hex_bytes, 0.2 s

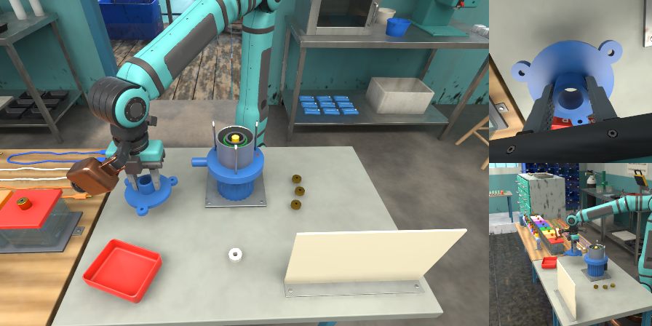R -230 481 457, 0 100 0, 100 0 4, 40. Camera 582, 1 66 75, 100 -2 0

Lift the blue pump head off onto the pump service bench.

7F17E3974800800800B9E
